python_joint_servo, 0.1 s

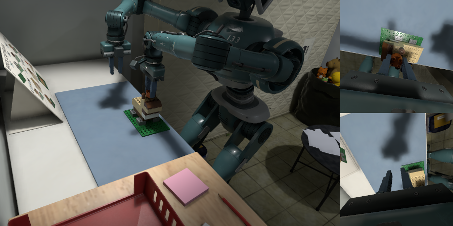R joints 106 58 -103 112 -82 89 -36, 422 -258 188, 0 -1 -100, -100 2 0, 24. L joints 105 -1 -102 97 103 -77 94, 348 -89 160, 1 -1 -100, -2 -100 1, 30. Torso joints 341. Base. Camera 795 682 659, -49 -68 -55, -85 52 11
right.servo_j([1.856, 1.012, -1.791, 1.950, -1.429, 1.550, -0.631])
right.gripper.move(0.024)
left.servo_j([1.830, -0.011, -1.774, 1.696, 1.798, -1.336, 1.635])
left.gripper.move(0.030)
torso.move(0.341)
base.move(0.000, 0.000, 0.000)

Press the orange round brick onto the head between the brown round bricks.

left.servo_j([1.815, -0.017, -1.785, 1.692, 1.783, -1.325, 1.638])
left.gripper.move(0.000)
